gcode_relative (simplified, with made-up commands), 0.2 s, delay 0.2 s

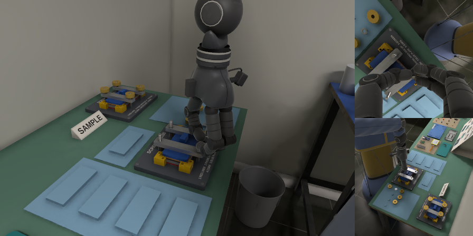R 435 83 861, -1 0 -100, -100 10 1, 4, tips 0 -15 158, 15 9 159, -15 15 160. Camera 114 341 1157, 75 -44 -50, -49 -87 4

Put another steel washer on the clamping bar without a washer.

G91 G1 X0.0 Y0.0 Z0.0 A0.0 B0.0 C0.0 S0.0
